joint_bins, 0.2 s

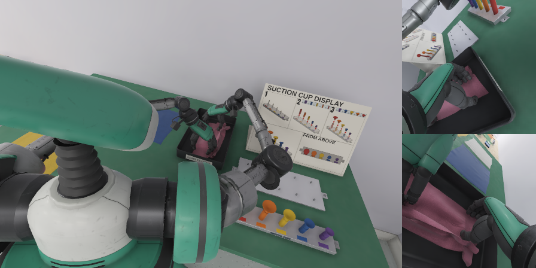R joints 81 56 -58 71 106 -78 -61, 601 -318 19, 2 0 -100, 35 94 0, 45, tips 14 15 124, 21 76 125, 4 75 125, -12 76 121, -28 77 109. L joints 101 -11 -90 60 113 -61 -46, 444 -257 20, 1 -1 -100, 34 94 -1, 46, tips 15 -16 125, 21 -76 125, 4 -77 125, -13 -78 122, -28 -80 109. Torso joints 162. Base. Camera -121 -163 619, 74 -11 -67, -4 -99 11

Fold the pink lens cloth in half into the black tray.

128 128 128 128 128 128 128 96 128 128 128 128 126 128 128 125 128 128 125 128 128 125 128 128 128 128 128 128 128 128 123 128 128 128 129 127 129 128 128 128 128 128 128 128 128 128 128 128 128 128
